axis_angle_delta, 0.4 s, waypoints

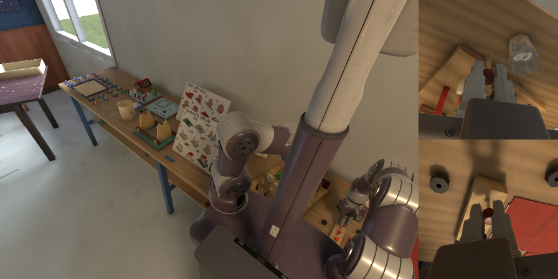R 476 -182 62, -17 -9 -98, 49 -87 0, 13. L 287 50 117, 18 4 -98, -29 96 -1, 13. Base. Camera -294 -29 993, 58 49 -65, 65 -76 0

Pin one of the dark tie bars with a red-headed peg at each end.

right position: -2.7 0.1 6.0; rotation: 0.00 -0.10 -0.99 15.5; gripper: 0.0
left position: 0.0 3.0 7.4; rotation: -0.21 0.02 0.98 31.0; gripper: 0.0
base: 0.0 0.0 0.0
